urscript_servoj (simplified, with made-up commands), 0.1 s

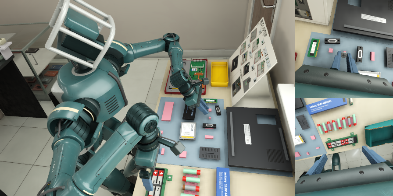R joints 114 71 -82 114 -68 115 -131, 351 -325 254, -1 0 -100, 0 -100 0, 110. L joints 81 41 -90 120 48 -82 78, 483 124 53, 55 -2 -84, -6 -100 -2, 18. Torso joints 267. Base. Camera 507 -690 866, -26 71 -66, 97 21 -15
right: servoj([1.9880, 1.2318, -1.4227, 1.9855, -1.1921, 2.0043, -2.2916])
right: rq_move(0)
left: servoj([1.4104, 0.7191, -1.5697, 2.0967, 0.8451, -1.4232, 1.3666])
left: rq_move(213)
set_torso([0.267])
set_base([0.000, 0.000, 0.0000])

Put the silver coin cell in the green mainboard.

left: servoj([1.4415, 0.8197, -1.5620, 2.1344, 0.9279, -1.3640, 1.1735])
left: rq_move(223)
